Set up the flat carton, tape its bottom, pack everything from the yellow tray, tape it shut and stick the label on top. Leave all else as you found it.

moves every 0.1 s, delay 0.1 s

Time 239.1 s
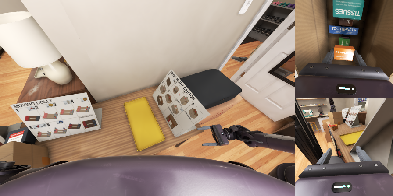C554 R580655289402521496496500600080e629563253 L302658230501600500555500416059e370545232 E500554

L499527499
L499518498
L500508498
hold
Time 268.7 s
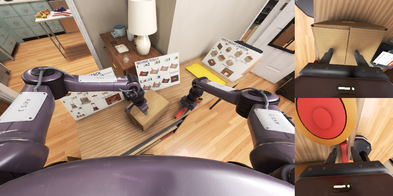C555 R571684346481597484565500424045e593576295 L491656333511599510432500573070e418559304 E500554

R500503499
hold
hold
R499499499500500500460
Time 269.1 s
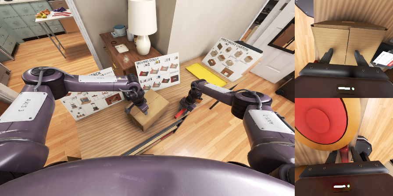C555 R572686346481597484565500424045e593577295 L491656333511599511432500573070e418559304 E500554

R499499499500500500460
R498499499500500500460
hold
hold
R499499498500500500463
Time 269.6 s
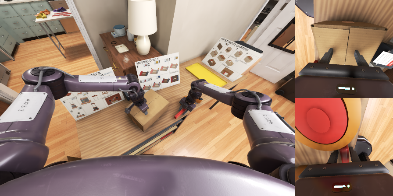C555 R571686346481597484565500424022e592577295 L491656333511599511432500573070e418559304 E500554

hold
hold
hold
R499499499
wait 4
R499496499
R499483499501501500500
R498467501502503502500
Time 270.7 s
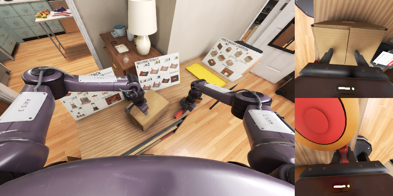C555 R571685345481597483565500424022e595576294 L491656333511599510432500573070e418559304 E500554

R494456505507511510500
R490452508511519517500
R488454512511523521500
R485458515510524523500e531496463
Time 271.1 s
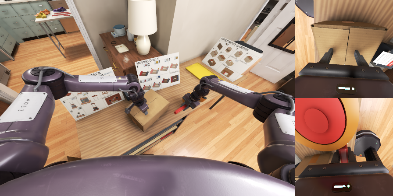C555 R568667348462593500546519413022e613570280 L491656333511599511432500573070e418559304 E500554

R484461518509523523500e523499468
R484463520508523524500e517504471
R484465522506523525500e511508476
R484467523505522526500e507509480
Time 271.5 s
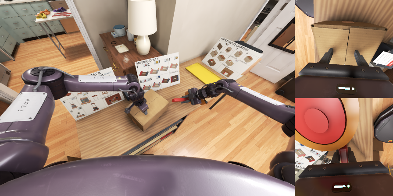C555 R562651356436572527503537407022e621571267 L491656333511599511432500573070e418559304 E500554

R484469524504521526500
R485470526504520527500
R484471528504518528500
R484472528503517529500
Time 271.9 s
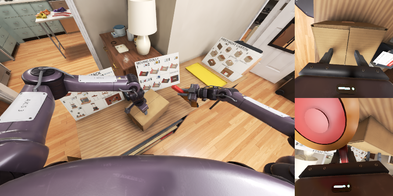C555 R555638367425541551460533415022e621578262 L491656333511599511432500573070e418559304 E500554

R484473530503516530500
R483473532504514531500
R479472535505511532500
R476473534506508531500
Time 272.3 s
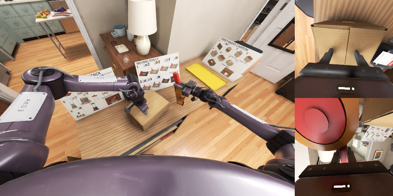C555 R548627381427503568432510427022e610594264 L491656333511599510432500573070e418559304 E500554

R473479518505506524500
R473485502503504516500
R482491496502502508500
hold
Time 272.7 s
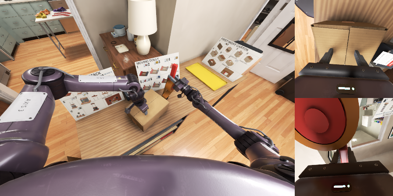C555 R538619387435477573427491432022e599604265 L491656333512599511432500573070e418559304 E500554

hold
hold
R496499499500499500500
R493499497
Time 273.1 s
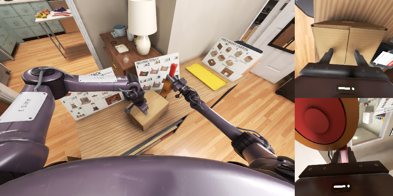C555 R537619387436476573427491432022e599604265 L491656333511599510432500573070e418559304 E500554

R490500493
R488500489
R487500488
R488498489
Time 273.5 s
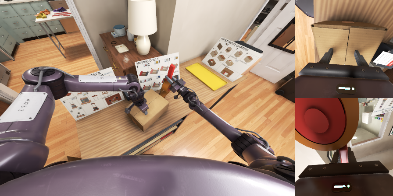C555 R533619384435476572427491432022e599605263 L491656333511599511432500573070e418559304 E500554

R490492492500499500500e503497500
R491486494499499501500e505495501
R492482494
R493482494498499502500
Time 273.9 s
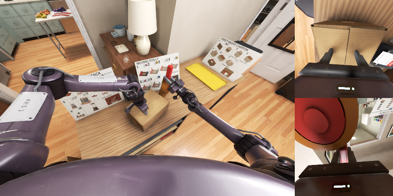C555 R530616382435476572427496432022e602603263 L491656333511599510432500573070e418559304 E500554

R493482495498499502500
R492481495498500502500
R490483493499500501500
R489486490500499500500
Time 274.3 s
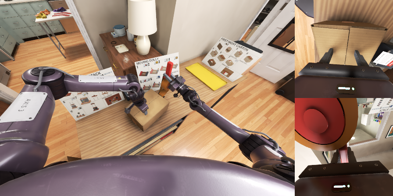C555 R529608380434476571426500432022e604601262 L491656333511599510432500573070e418559304 E500554

R486488488501499499500
R485490487501499499500
R484493487502499498500
R483496485503499497500
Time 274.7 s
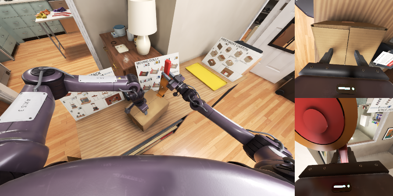C555 R525604377433476570427508432022e606600261 L491656333511599510432500573070e418559304 E500554

R478498481503500496500
R473501476503500496500
R471503474503499496500
R472504474505499494500
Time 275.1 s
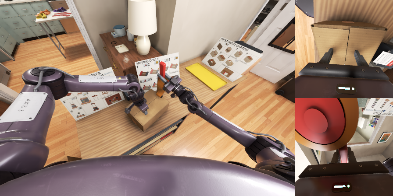C554 R515602368431476568428518433022e607600260 L491656334512599511432500573070e418559304 E500554

R472504475505500494500
R472505475504500495500
R477505479503500496500e496504500
R482505484502500497500e497502501
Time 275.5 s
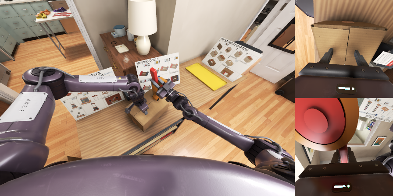C554 R504603358429476566430529435022e606602259 L491656334512599511432500573070e418559304 E500554

R490504490e498502501
Re498502500
R499503499499499500500
hold
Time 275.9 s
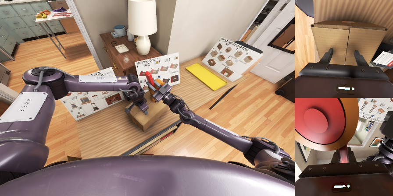C554 R501603355428476566430532436022e606602259 L491656334512599511432500573070e418559304 E500554

hold
L496496501500500500540
L492489505
L485487515
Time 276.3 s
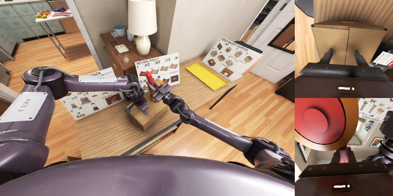C555 R501603355428477566431531435022e606602258 L490655334512599510432500573070e417558304 E500554

R497504496500500499500 L478492523
R488505488502500497500 L473496527
R478507479505500495500 L472499527
R473508474506500493500 L473500527
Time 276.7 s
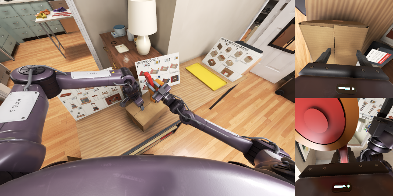C555 R498603352428477565432536437022e605603258 L480652344511599510432500573098e413556302 E500554

R470509471505499493500 L473501527500499500500
R467510469506499492500 L474503527
R465512467507500491500 L476506524
R464513465507500491500 L484512515
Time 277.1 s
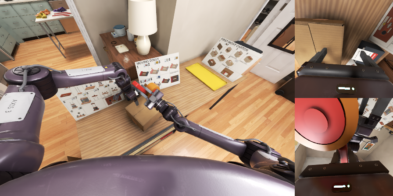C555 R485606339425479562437552442022e601607257 L469654356512599510431501573110e412556301 E500554

R464514465507499491500 L493515506e508506504
R464515465508499491500 L499509501
R465517466508499491500 L499506500
R465517468507500491500e478512500
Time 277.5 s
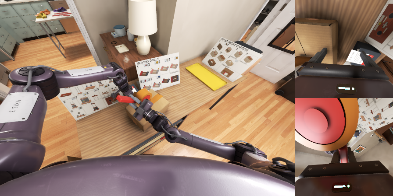C554 R470611325422482559447569451022e593613257 L466657360513599509431502573110e413557303 E500554

R466518468507500492500
R466519468507499492500
R467520469507499491500
R471520472506500492500
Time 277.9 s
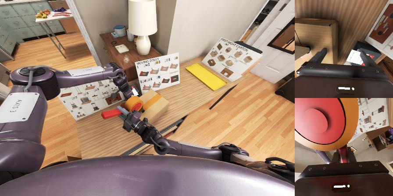C554 R455619311419486557460583463022e583618256 L466657360513599509432503573110e413557303 E500554

R475518475506500494500
R478517478505500494500
R479516480504500495500
R480516481504500495500
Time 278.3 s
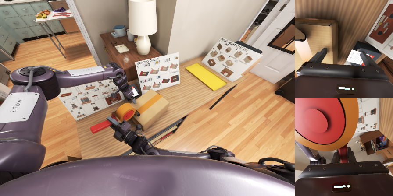C554 R444627301417490556472592474022e574621254 L466657360513599509431503573110e413557303 E500554

R481517481504499495500
R485516485504500496500
R488513488502500497500
R493511493501500498500
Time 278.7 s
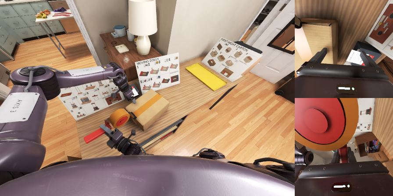C554 R436634293417493555481597482022e567623252 L467657360513599509431503573110e414557303 E500554

R497509496
R501511500503500498500
R503513502503500497500
R503508502
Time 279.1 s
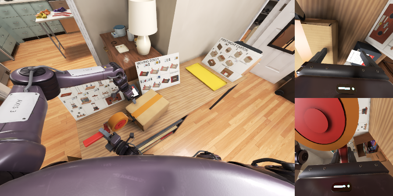C554 R435640292416494554482597484022e565624251 L467657360513599508431503573110e414557303 E500554

hold
hold
R502506502502500498500
R502512502
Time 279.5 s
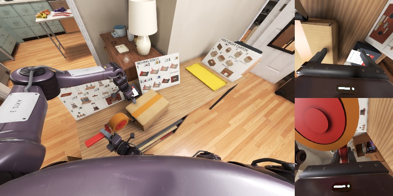C554 R435642292416494554483597484022e565624251 L467657360514599509431503573110e414557303 E500554

R503514502502501498500e496500502
R503513503e496501502
R503513504501501500500e496501500
R504511504500501501500
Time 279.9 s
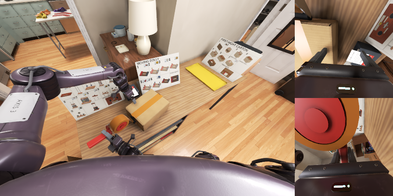C554 R435648292416495554483597484022e563624250 L467657360514599509431503573110e414557303 E500554

R507497506496501505500
R510482508492500509500
R511475509491500510500
R511474510491501511500
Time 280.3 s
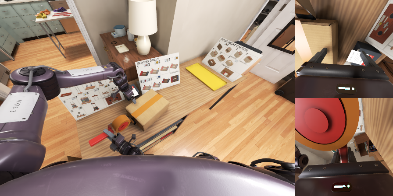C554 R438645295417491555473592473022e566624249 L467657360514599509431503573110e414557303 E500554

R510476509490500511500
R508478507490500511500
R508480507490500511500
R507481506490500512500
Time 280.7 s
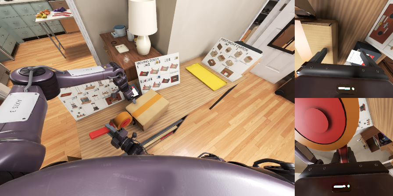C554 R441636298419486557457580459022e569624247 L467657360513599508432503573110e414557303 E500554

R505483503490500512500
R501485500490500512500
R496487496490501511500
R492490491490501511500
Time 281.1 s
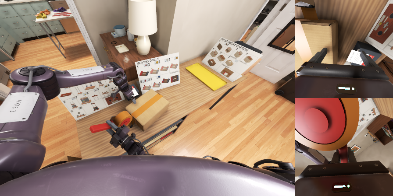C554 R442629300422481560443562446022e568625243 L466657360513599508432503573110e413557302 E500554

R491492490492500509500
R492495492494500507500
R496497496
hold
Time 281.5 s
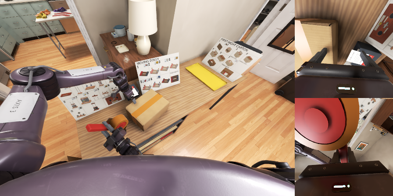C554 R439626296425479563436547440022e564625238 L467657360513599509431503573110e414557303 E500554

hold
hold
hold
R502499499
hold
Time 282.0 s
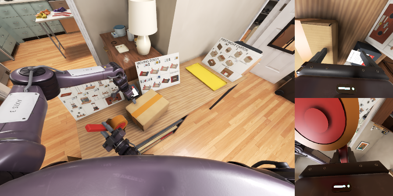C554 R439626296425479563436548440022e564625238 L467657360513599508431503573110e414557303 E500554

hold
R501499500
hold
R501496500 L499504500
R501483500 L499496500
R503468502e505499508 L499486500
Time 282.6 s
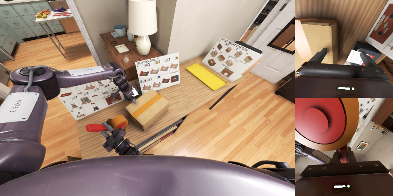C554 R439625296425479563436548440022e565625238 L467657360513599509431503573110e413557302 E500554

R514460514506503497500e512497515 L501478499
R527459528511507493500e518495520 L501477498
R535462538512509492500e521494522 L502485499
R537466542510509493500e521492521 L502495499500500501500
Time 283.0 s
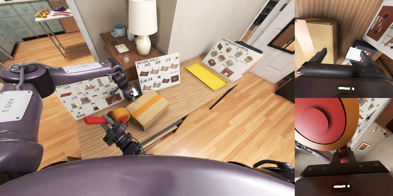C554 R447609305428478566435557449022e572624245 L466649360512599511431501573110e412553301 E500554

R539469544508509493500e520491520 L501499499
R539470543506510493500e520491518
R540471541504510494500e518491516
R542472541502510495500e518490515
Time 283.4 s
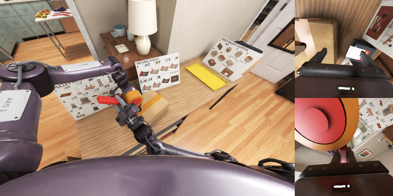C555 R463596324436478574436568465022e581620252 L466648359511599510431500573110e412552301 E500554

R545475540499510496500e518489514
R547477540496511498500e517489513
R549480539492511500500
R551484538490512501500
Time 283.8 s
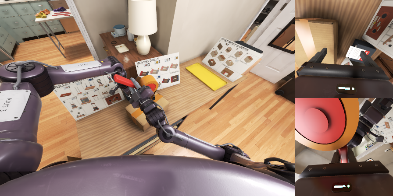C555 R483585343448484584433569472022e588615257 L466648359511599510431500573110e411552301 E500554

R554489535487513503500
R557495533484513506500
R559503529480515509500
R560512524477517512500
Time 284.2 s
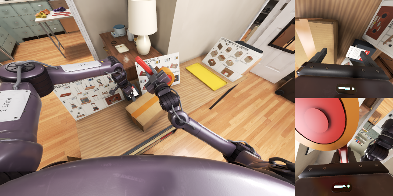C555 R507582359466502594423556471022e594611258 L466648359511599510431500573110e411552301 E500554

R558521518475518515500
R556527512474519517500
R551533504473521518500
R546539498473522518500
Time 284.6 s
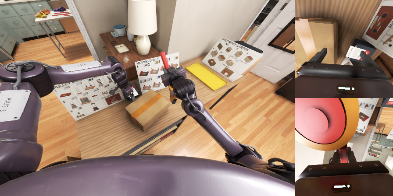C555 R533593367488534593405524480022e588616252 L466648359511599510431500573110e411552301 E500554

R538544490472522517500
R530547483472522517500
R523549476473522517500
R516552470473522515500
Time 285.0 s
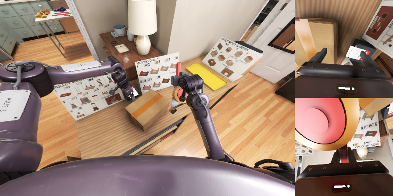C555 R549613362503569573401494510022e570623247 L466648359511599510431500572110e411552301 E500554

R507550465473520511500
R499544464473516506500
R496530472475510501500
R496514483477505498500
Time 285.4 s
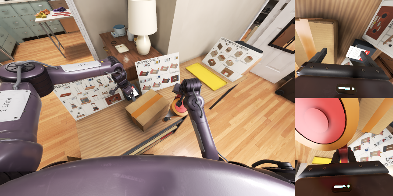C555 R552634348508592539409491540022e569623249 L466648359511599510431500573110e411552301 E500554

R497503492485501498500
hold
hold
R499498498
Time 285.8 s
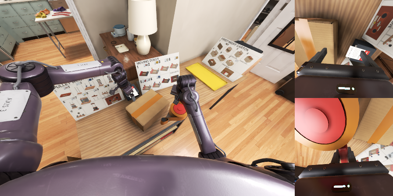C555 R551637344511597523410500543022e569622253 L466648359511599510431500573110e411552300 E500554

R499499498499500501500
R499499499498500501500
B500500502
B500500508
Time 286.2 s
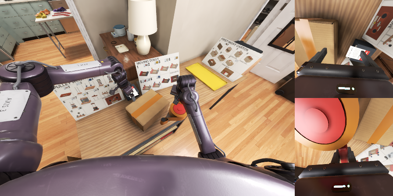C555 R551637345511597522410500543022e568622254 L466648359511599510431500573110e411552301 E500554

B500500516
B499500525
B499500533
B499500541
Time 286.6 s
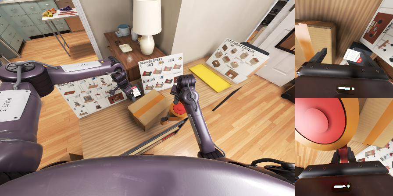C555 R551637345510597522410500543022e567622254 L466648359511599510431500573110e410552299 E500554

B499500549
B499500556
B499500561
B499501566
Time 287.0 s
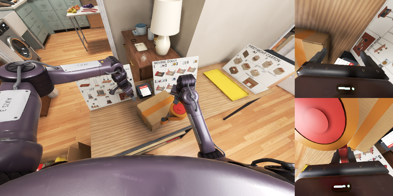C555 R551637345511597522410500543022e567622255 L466648359511599510431500573110e409552298 E500554

B498501571
B498500575
B498500577
B499500579
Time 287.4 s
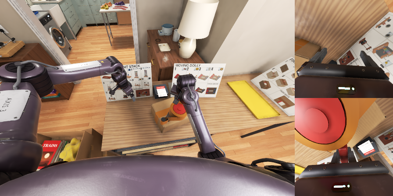C555 R551637345511597522410500543022e567622255 L466648359511599510431500573110e409552298 E500554

B498500580
B498500581
B498500581
B499500578
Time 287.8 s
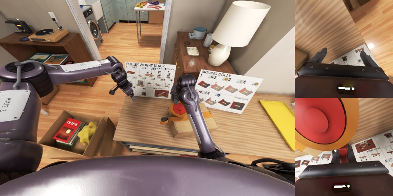C555 R551637345511597522410500543022e567622255 L466648359511599510431500573110e408552298 E500554

B499500575
B498500572
B498500567
B499501562
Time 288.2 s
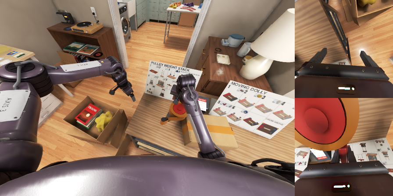C555 R551637345511597522410500543022e567622255 L466648359511599510431500573110e409552298 E500554

B499501556
B499500549
B499500542
B499500534
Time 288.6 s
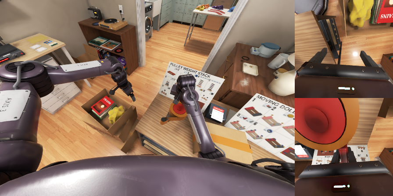C555 R551637345511597522410500543022e568622255 L466648359511599510431500573110e410552299 E500554

B499500527
R501498498 B500500519
B500500509
hold
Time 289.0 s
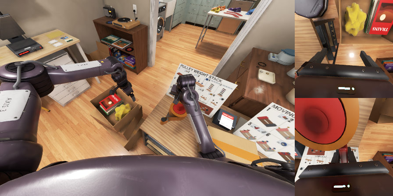C555 R551637345511597522410500543022e568622254 L466648359511599510431500573110e411552301 E500554

hold
hold
hold
hold
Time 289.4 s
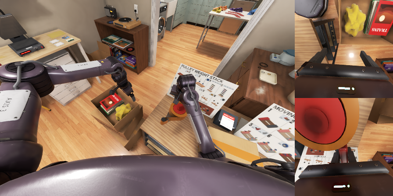C555 R551637345511597522410500543022e568622254 L466648359511599510431500573110e411552301 E500554

R500512499
R500528499
R501543499
R501551500
